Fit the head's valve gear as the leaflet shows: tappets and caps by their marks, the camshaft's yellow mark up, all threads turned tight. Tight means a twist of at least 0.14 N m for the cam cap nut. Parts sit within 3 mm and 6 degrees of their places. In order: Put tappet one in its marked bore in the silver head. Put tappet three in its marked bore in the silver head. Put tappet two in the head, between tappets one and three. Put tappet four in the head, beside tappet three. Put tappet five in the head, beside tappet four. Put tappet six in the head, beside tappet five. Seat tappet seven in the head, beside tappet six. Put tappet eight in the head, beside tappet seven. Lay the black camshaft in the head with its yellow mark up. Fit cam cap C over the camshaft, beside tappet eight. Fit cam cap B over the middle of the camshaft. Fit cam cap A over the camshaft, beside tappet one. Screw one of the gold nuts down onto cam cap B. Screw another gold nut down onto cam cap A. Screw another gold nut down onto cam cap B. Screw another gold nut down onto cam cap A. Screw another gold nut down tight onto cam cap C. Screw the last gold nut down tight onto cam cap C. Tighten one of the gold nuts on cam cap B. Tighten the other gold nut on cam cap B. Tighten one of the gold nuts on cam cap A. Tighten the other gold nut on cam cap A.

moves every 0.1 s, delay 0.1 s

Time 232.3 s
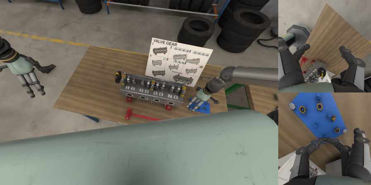C564 R605682328500600500433500426008t500486645i523583643m500512646r477588641e636557285 L373616329500600500470500595083t500552645i523398630m500451646r477398629e360528260

R484464503500488499500i500500499
R477459506500483499500r500498501
R473457507500481500500i500498501r500496502
R471456507499481500500i500495502r500495503
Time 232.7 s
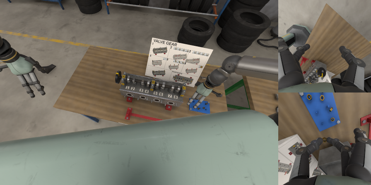C564 R597666330500600501449501414008t500486645i523583643m500512646r477585642e637553283 L373616329500600500470500595083t500552645i523398630m500451646r477398629e360528260

R471456507499481500500
R471455507500481500500
R471457507500481500500e490485520 Le501499502
R469462507500479500500
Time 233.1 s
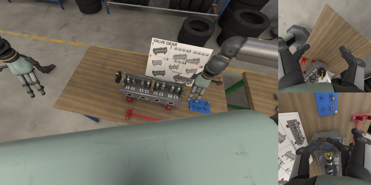C564 R585647334500600500476500403008t500486645i523578645m500512646r477581644e636549287 L373616329500600500470500595083t500552645i523398630m500451646r477398629e360528260

R467471508500478500500e481483529
R460484509499476500500e473483538
R453493512499472500500e468485543
R453498512500471500500e464484541
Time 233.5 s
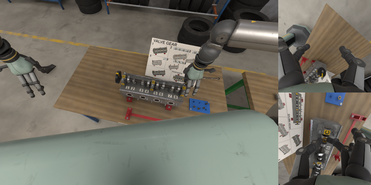C564 R568636338500600500511500401008t500486645i523578645m500512646r477581644e628542300 L373616329500600500470500595083t500552645i523398630m500451646r477398629e360528260

R455499511500471500500e462485537
R457499510500469500500e462490533
R456499510500466501500e460494530
R452499512500465501500
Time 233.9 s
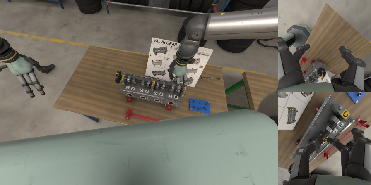C564 R548636343501600500555499417008t500486645i523578645m500512646r477581644e612536316 L373616329500600500470500595083t500552645i523398630m500451646r477398629e361528259

R450499513500466501500
R449499513500466501500
R450499513500466500500
R449499512501466500500
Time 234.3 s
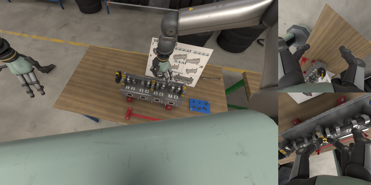C564 R526636349500600499589499455008t500486645i523578645m500512646r477581644e592534327 L373616329500600500470500595083t500552645i523398630m500451646r477398629e361528259

R448499512501466501500e447493513
R450499512500466501500
R451498513500466501500
R449499513500465501500
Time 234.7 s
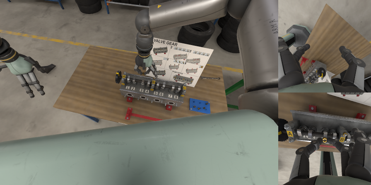C564 R503635355500600500600500506008t500486645i523578645m500512646r477581644e569531333 L373616329500600500470500595083t500552645i523398630m500451646r477398629e361528259

R450499513500466501500e445504500
R452499512500467500500
R457499511500470500500
R472502507501480501500
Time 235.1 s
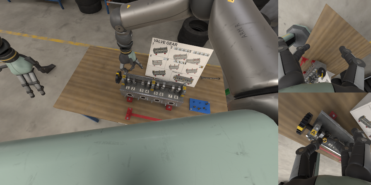C564 R479635361501600499582500557008t500486645i523578645m500512646r477581644e540532332 L373616329500600500470500595083t500552645i523398630m500451646r477398629e361528259

R487505503501490501500
R498505500
R501501499501499501500
R502499500
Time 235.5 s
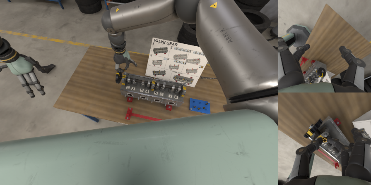C564 R475637362500600500576500565008t500486645i523578645m500512646r477581644e536533331 L374616329500600500470500595083t500552645i523398630m500451646r477398629e361527259

hold
hold
hold
R502499498
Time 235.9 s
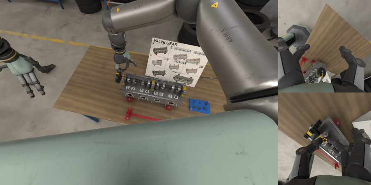C564 R475637363500600500576500565008t500486645i523578645m500512646r477581644e536533331 L373616329500600500470500595083t500552645i523398630m500451646r477398629e361528259

R503499498
hold
hold
hold
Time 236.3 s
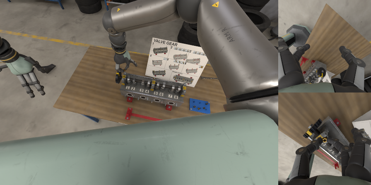C564 R476637362500600500576500565008t500486645i523578645m500512646r477581644e537533331 L373616329500600500470500595083t500552645i523398630m500451646r477398629e361528259

R501500499
R501502499499500500500
R502503499
R502504499
R502504500
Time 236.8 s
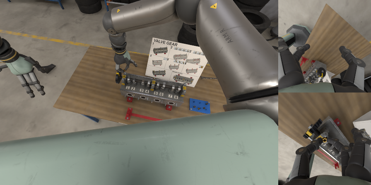C564 R476638362500600499576500565008t500486645i523578645m500512646r477581644e536534331 L374616329500600500470500595083t500552645i523398630m500451646r477398629e361528259

R502504499
R502504499
R502504499
R502504499
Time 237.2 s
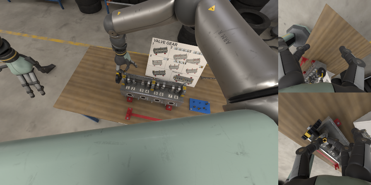C564 R476641363500600499576500565008t500486645i523578645m500512646r477581644e536535332 L374616329500600500470500595083t500552645i523398630m500451646r477398629e361528259

R501504499
R501504499
R501504499
R501504499
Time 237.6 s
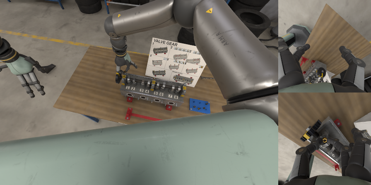C564 R476643363500600499576500565008t500486645i523578645m500512646r477581644e536536332 L374616329500600500470500595083t500552645i523398630m500451646r477398629e361528259

R501504498
R501504498
hold
hold
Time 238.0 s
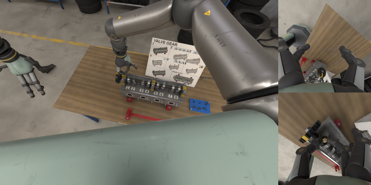C564 R476645363500600500576500565008t500487645i523578645m500513646r477581644e535538332 L373616329500600500470500595083t500552645i523398630m500451646r477398629e361528259

R501500498500508500500
R500500498500518499500
R500500498500533499500
R500500497500547500500
